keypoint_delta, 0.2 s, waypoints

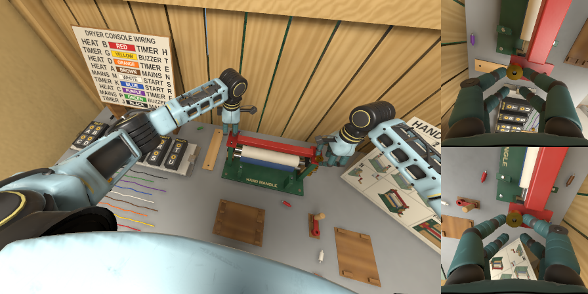R 384 531 298, 0 100 0, 2 0 100, 23, tips 18 -19 131, 19 20 131, -19 17 131, -19 -18 131. L 37 531 430, 0 100 0, -2 0 -100, 22, tips 18 19 130, 19 -19 131, -19 -16 130, -19 16 130. Base. Camera 1550, 0 84 55, 100 0 0

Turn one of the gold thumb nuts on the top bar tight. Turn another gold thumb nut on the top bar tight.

R500499504506501517494501484t500506498i500491497m500493498r500507498 L500501496505499517493499484t500494499i500512497m500510497r500490497 B500500500
